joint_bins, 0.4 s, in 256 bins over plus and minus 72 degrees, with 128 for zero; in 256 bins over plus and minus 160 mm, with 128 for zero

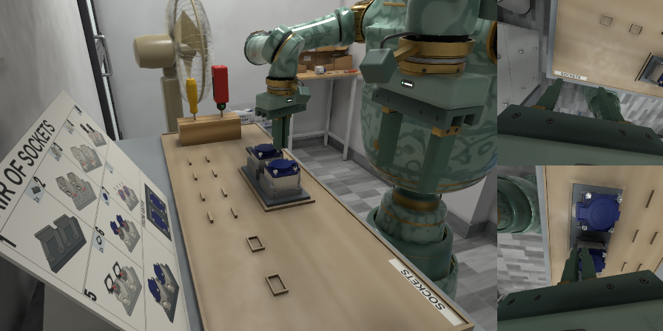R joints 86 17 -82 104 -141 119 116, 423 -21 946, 0 0 -100, 94 33 0, 7. L joints 103 72 -82 118 142 -125 91, 409 340 1051, 0 -1 -100, 1 -100 1, 62. Torso joints 309. Base. Camera 699 623 1236, -26 -86 -44, -95 30 -2

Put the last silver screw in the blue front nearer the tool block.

127 128 128 128 127 127 128 1 128 128 128 128 128 128 128 144 128 128 128 128
